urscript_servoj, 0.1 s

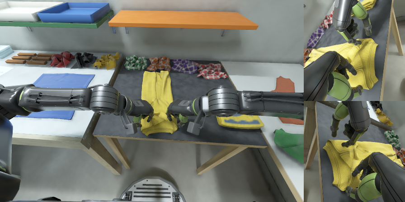R joints 92 54 -98 137 62 -55 43, 358 -89 44, 0 1 -100, 66 75 0, 14, tips 15 26 124, 15 66 125, 7 44 74, -10 40 66, -22 39 60. L joints 84 43 -89 134 61 -62 43, 354 37 42, 0 1 -100, -60 80 1, 14, tips 15 -26 124, 15 -68 125, 6 -43 74, -10 -41 65, -21 -40 59. Torso joints 323. Base. Camera 100 1 469, 66 1 -75, 2 -100 0
servoj([1.6068, 0.9463, -1.7035, 2.3867, 1.0892, -0.9638, 0.7474]) # right
rq_move(219) # right
set_thumb([0.015, 0.026, 0.124]) # right
set_index([0.015, 0.066, 0.125]) # right
set_middle([0.007, 0.044, 0.074]) # right
set_ring([-0.010, 0.040, 0.066]) # right
set_little([-0.022, 0.039, 0.060]) # right
servoj([1.4701, 0.7548, -1.5578, 2.3313, 1.0559, -1.0856, 0.7562]) # left
rq_move(217) # left
set_thumb([0.015, -0.026, 0.124]) # left
set_index([0.015, -0.068, 0.125]) # left
set_middle([0.006, -0.043, 0.074]) # left
set_ring([-0.010, -0.041, 0.065]) # left
set_little([-0.021, -0.040, 0.059]) # left
set_torso([0.323])
set_base([0.000, 0.000, 0.0000])

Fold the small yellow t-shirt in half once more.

servoj([1.6038, 0.9442, -1.7042, 2.3899, 1.0831, -0.9653, 0.7532]) # right
set_index([0.015, 0.067, 0.125]) # right
set_middle([0.007, 0.043, 0.075]) # right
set_ring([-0.010, 0.040, 0.067]) # right
set_little([-0.021, 0.040, 0.059]) # right
servoj([1.4676, 0.7551, -1.5582, 2.3407, 1.0514, -1.0901, 0.7635]) # left
set_base([0.000, 0.000, 0.0004])
